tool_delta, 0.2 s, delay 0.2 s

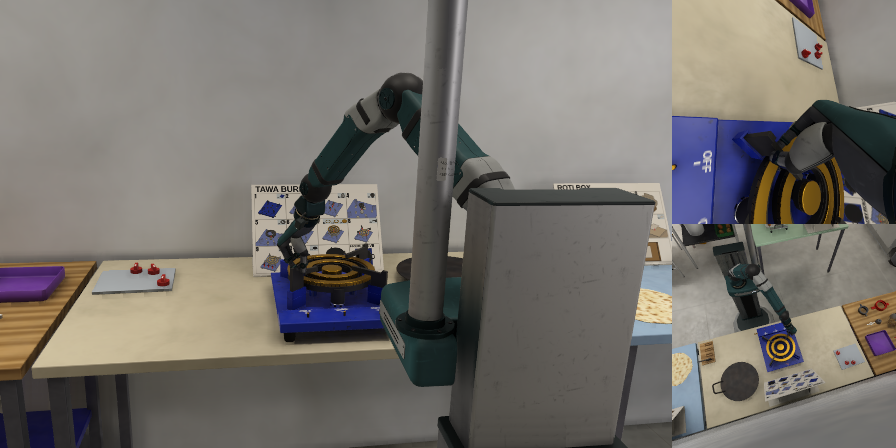R -81 510 1430, 28 96 -2, -80 25 55, 0, tips 16 35 124, 16 54 126, 6 46 63. Base. Camera 1464, 1 26 97, 100 -3 0

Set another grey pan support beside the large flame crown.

R507497505500500499499t500510497i502488495m500500500 B500500500
